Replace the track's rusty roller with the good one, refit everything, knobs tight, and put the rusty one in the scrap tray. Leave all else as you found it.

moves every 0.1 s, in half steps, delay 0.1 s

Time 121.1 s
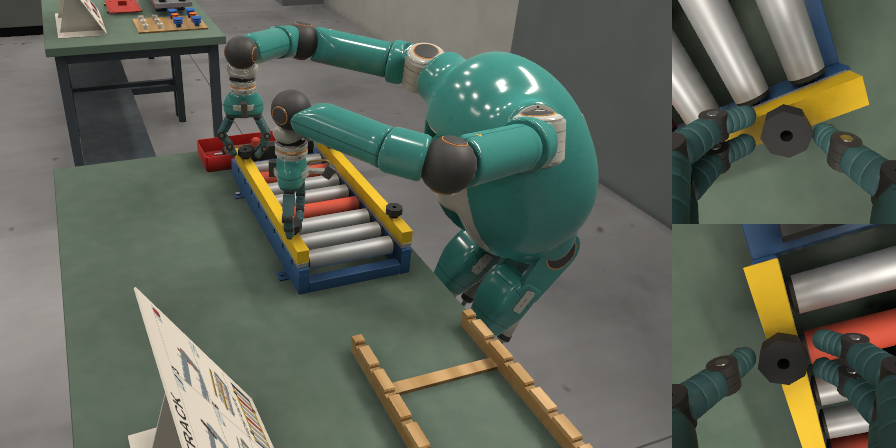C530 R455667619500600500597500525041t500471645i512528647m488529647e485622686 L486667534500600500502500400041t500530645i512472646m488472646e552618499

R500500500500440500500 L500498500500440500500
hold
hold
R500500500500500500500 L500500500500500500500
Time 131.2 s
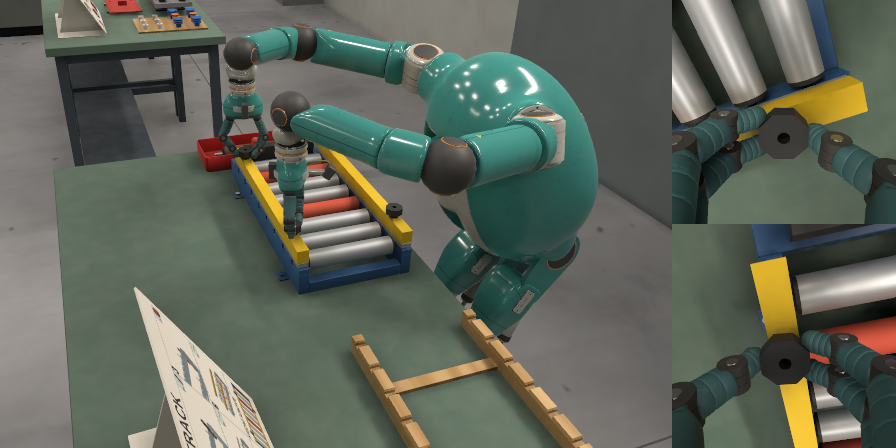C530 R454668618500600500599500513024t500478645i512520646m488520645e485622685 L487668533500600500488500401024t500522645i512480646m488481645e552619499

R503498501500604500500e502492503 L499496503501606502500
R503498501500604500500 L499496503500604500500e499496503
R503498501500604500500 L499496503500604500500
R503498501500604500500 L499498503501604502500
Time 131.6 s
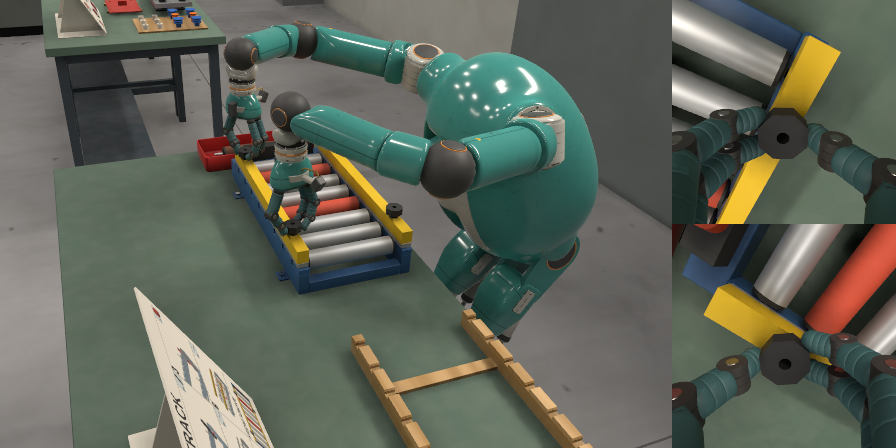C530 R454668619500600500573500432024t500479645i512520646m488520646e485620686 L487668534501600500416501446024t500521645i512479646m488481646e552619500

R502498499500604500500 L499498503501604502500
R502498499500602500500 L498498501500602500500
R502498499500604500500e501494502 L498498501500604500500
R502498499500602500500 L498498501501602502500t500472486i500524490m500522491
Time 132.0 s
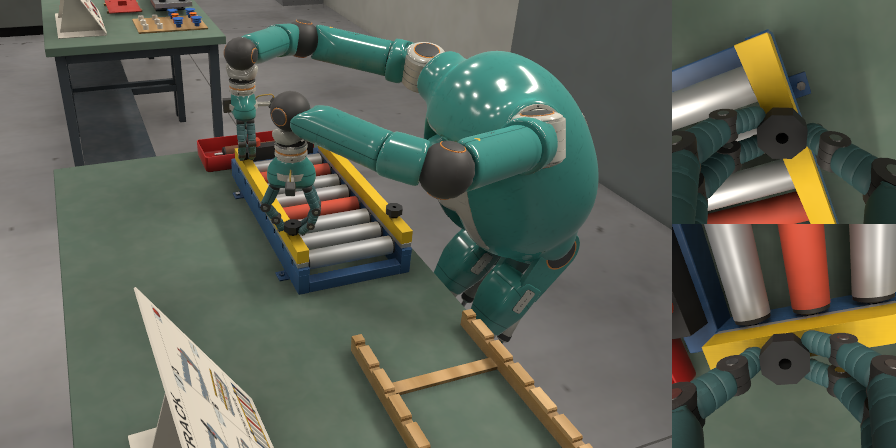C530 R455668619500600500514500401024t500479645i512520646m488520645e485620686 L487668534501600500401501511024t500521644i512479646m488480646e552621500

R502498499501602502500 L498496501501602502500
R500498500500604500500e501488497 L497498499501604502500
R500498500500602500500 L497498499503604501500
R500498500500604500500 L497498499503604501500
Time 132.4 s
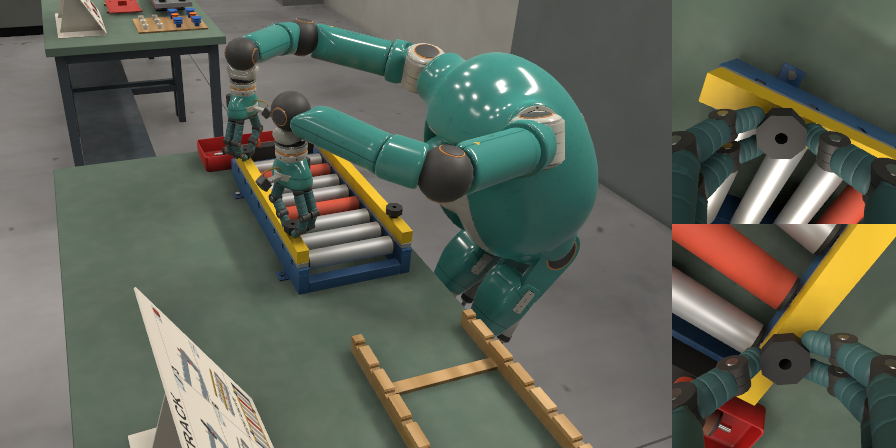C530 R455668619500600500433500426024t500479645i512520646m488520646e485618686 L487668534500600500445500584024t500521644i512479646m488480646e552623499

R500498500500604500500 L496498500501602502500
R500498500500604500500e501488497 L496498500501602502500
R500498500500602500500 L496498500501602502500e500496500
R500498500500602500500 L496496500501602502500
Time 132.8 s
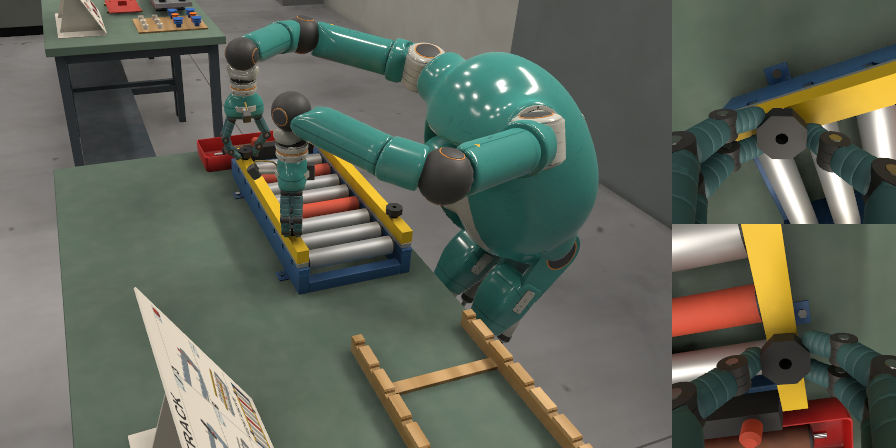C530 R455668619500600500401500485024t500479645i512520646m488520646e486617686 L487668534501600500510500600024t500521644i512479646m488480646e551623499

R498498501500602500500 L494496501503604501500
R498498501500604500500 L494498501503604501500
R498498501500604500500 L494498501501604502500
R498498501500604500500e502488499 L495496503501604502500
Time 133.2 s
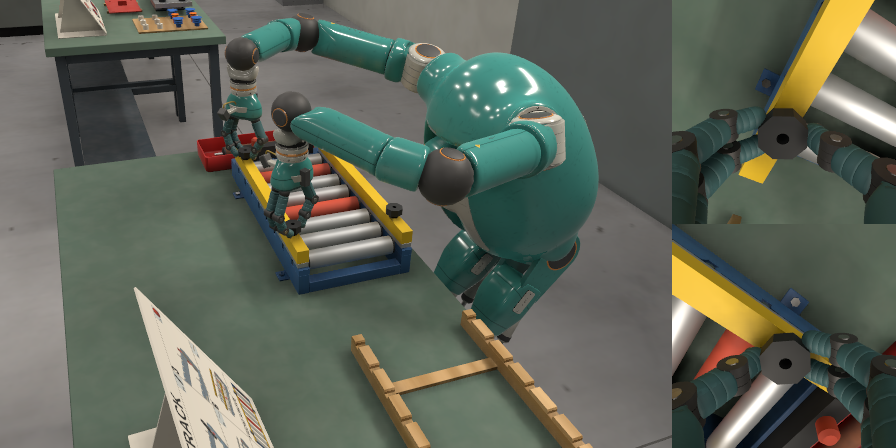C530 R455668618500600500418500558024t500479645i512520646m488520646e486617686 L487668533501600500577500564024t500521645i512480646m488481645e552624499

R499498503500604500500 L495496503503604501500
R499498503500602500500 L495498503502602499500
R499498503500596500500 L496496505500596500500
R499498503500560500500 L496496505501560502500
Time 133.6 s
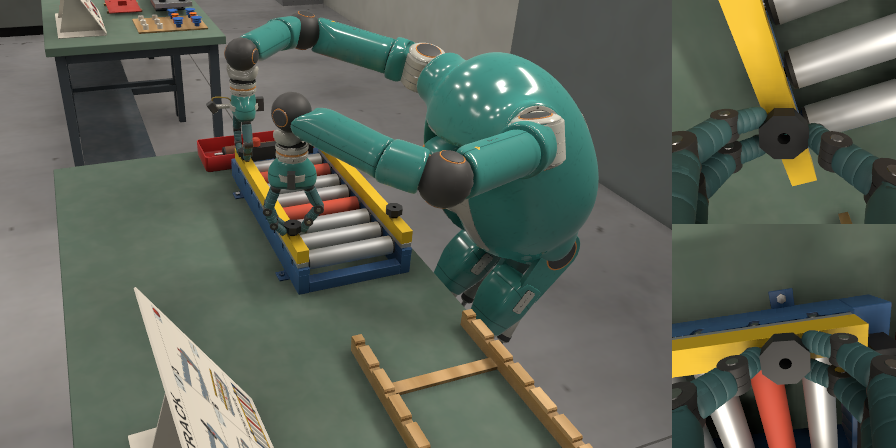C530 R455668618500600500483500598024t500479645i512520646m488520646e486615686 L487668533500600500600500492024t500522645i512480645m488482645e551624499

R501498502500522500500 L496496505501522502500
hold
hold
L501500502500500500500
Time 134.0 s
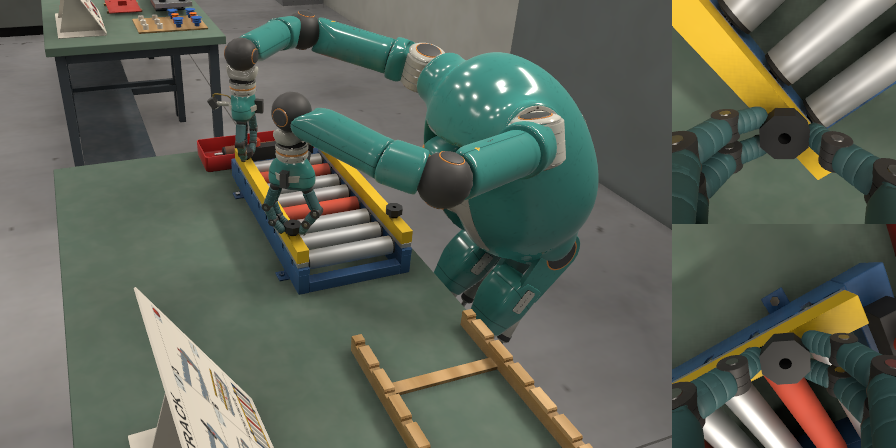C530 R455668618500600500510500599024t500479645i512520646m488520646e486615685 L487668533500600500594500465024t500523645i512480645m488482645e551625499

hold
hold
hold
L501500502500500500500
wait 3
Rt500528487i500478491 Lt500471487i500521492m500519492
R502498503500498500500t500514495i500489497m500490497 L499498503500498500500t500486495i500510497m500509497
R501498502500496500500t500499500i500500501m500500501 L496496505500494500500t500501500i500500501m500500501
